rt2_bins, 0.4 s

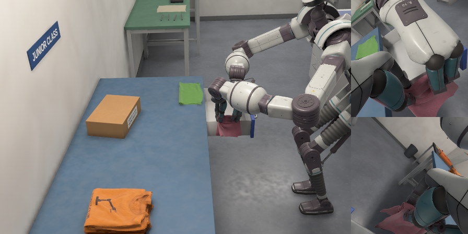R 588 224 805, 18 12 -98, -1 99 12, 0, tips 21 47 153, 29 67 154, 5 63 156. L 667 226 808, 0 10 -100, 0 100 10, 0, tips 21 -46 154, 30 -64 155, 5 -60 154. Base. Camera 835 2038 1892, 4 -86 -51, -100 -2 -4

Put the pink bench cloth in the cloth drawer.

0 128 119 128 135 129 128 255 128 128 128 128 128 128 128 128 128 128 119 128 135 128 128 254 128 128 128 128 128 128 128 128 128 128 128 128
